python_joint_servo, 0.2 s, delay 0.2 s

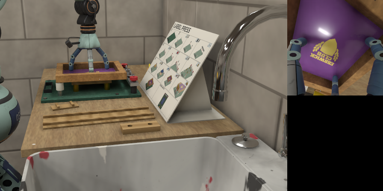R joints -25 14 125 -8 33 -59, 332 156 76, 0 -2 -100, -1 100 -2, 142, tips 0 -82 144, 74 43 143, -72 42 143. Torso joints 268. Base. Camera 266 -1184 391, 20 93 -30, 98 -21 1
arm.servo_j([-0.436, 0.250, 2.187, -0.144, 0.584, -1.024])
arm.gripper.move(0.142)
arm.move_thumb(0.000, -0.082, 0.144)
arm.move_index(0.074, 0.043, 0.143)
arm.move_middle(-0.072, 0.042, 0.143)
torso.move(0.268)
base.move(0.000, 0.000, 0.000)

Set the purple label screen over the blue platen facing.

arm.servo_j([-0.436, 0.257, 2.190, -0.153, 0.577, -1.017])
arm.move_thumb(0.000, -0.096, 0.138)
arm.move_index(0.086, 0.050, 0.136)
arm.move_middle(-0.087, 0.050, 0.136)
